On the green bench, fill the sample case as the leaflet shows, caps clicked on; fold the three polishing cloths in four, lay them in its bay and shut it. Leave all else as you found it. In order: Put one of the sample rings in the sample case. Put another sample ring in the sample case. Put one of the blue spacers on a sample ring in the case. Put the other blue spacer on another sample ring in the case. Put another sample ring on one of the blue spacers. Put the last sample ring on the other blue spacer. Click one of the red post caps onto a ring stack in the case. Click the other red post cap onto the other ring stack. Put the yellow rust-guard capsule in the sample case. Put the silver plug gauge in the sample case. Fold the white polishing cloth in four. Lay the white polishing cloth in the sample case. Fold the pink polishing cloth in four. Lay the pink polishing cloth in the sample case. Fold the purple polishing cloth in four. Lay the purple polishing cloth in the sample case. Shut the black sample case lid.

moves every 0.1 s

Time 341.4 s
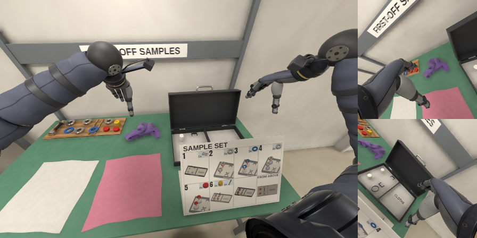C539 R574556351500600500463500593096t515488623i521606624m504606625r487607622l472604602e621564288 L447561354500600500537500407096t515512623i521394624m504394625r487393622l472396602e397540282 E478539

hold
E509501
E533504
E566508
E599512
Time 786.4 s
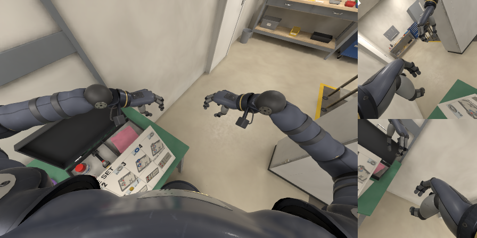C557 R532604335481597518430474566039t515520624i524574625m506574625r490540566l479539560e618587262 L469604333522597513418526450039t515480624i524426625m506426625r490460566l479461560e366559280 E506557

B486501425
B487501429
B488501433
B489501438
B489501443
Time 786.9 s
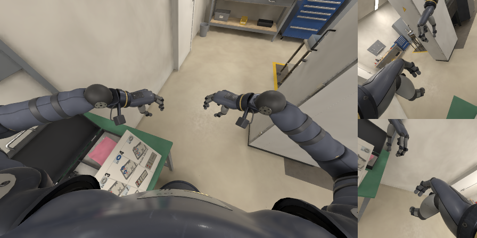C557 R532604335481597518430474566039t515520624i524574625m506574625r490540566l479539560e617587262 L469604333522597513418526450039t515480624i524426625m506426625r490460566l479461560e366559280 E506557

B490501449
L499500500 B492501455
B493501461
R499500501 L499500501500499500500 B494501468
L499500500 B495501475
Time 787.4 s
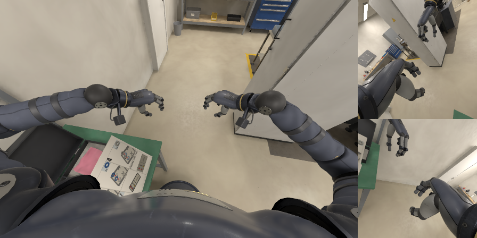C557 R532604335481597518430474566039t515520624i524574625m506574625r490540566l479539560e617587262 L469604333522597513418526449039t515480624i524426625m506426625r490460566l479461560e366559280 E506557

B497501481
R499500500 L498500500 B498501488
hold
B495501499
B486501500
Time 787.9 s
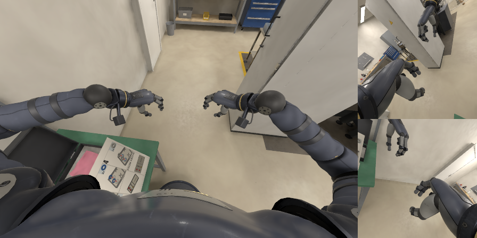C557 R532604334481597518430474566039t515520624i524574625m506574625r490540566l479539560e617587262 L469604333522597513418526449039t515480624i524426625m506426625r490460566l479461560e366559279 E506557

R499499498 B476501501
B467500504
B458500505
B450500503
B443500501
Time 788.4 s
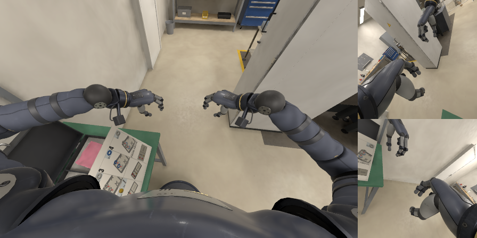C557 R531604335481597518430474566039t515520624i524574625m506574625r490540566l479539560e617587262 L469604333522597513418526449039t515480624i524426625m506426625r490460566l479461560e366559279 E506557

B438500501
B435500501
B432500501
B431500500
B432500500
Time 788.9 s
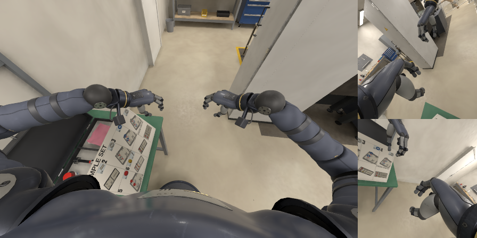C557 R531604335481597518430474566039t515520624i524574625m506574625r490540566l479539560e617587263 L469604333522597513418526449039t515480624i524426625m506426625r490460566l479461560e366559279 E506557

B434500500
B438499500
B443499500
B449499499
B457500498
